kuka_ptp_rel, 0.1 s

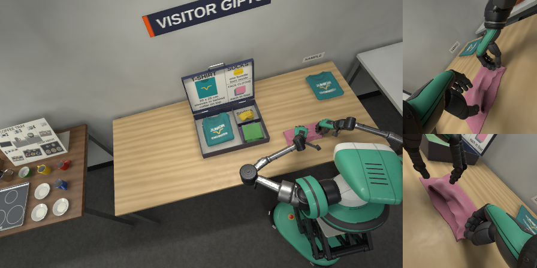R joints 58 59 -53 124 58 -64 32, 484 -116 820, -6 11 -99, 87 49 0, 4, tips 15 38 125, 21 57 125, 4 56 125, -12 57 122, -28 59 109. L joints 90 54 -83 133 45 -57 52, 467 27 877, 18 -12 -98, -78 59 -22, 44, tips 15 -17 125, 21 -76 125, 4 -76 125, -12 -77 122, -28 -79 109. Torso joints 166. Base. Camera -97 583 2270, 48 4 -87, -21 -96 -16

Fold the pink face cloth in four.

R: GRIP(7.7)
R: SET_index({index_x 0.0, index_y -0.3, index_z 0.9})
L: PTP_REL {A1 0.73, A2 0.70, A3 0.09, A4 -0.72, A5 3.50, A6 0.97, A7 -3.65}
L: GRIP(44.7)
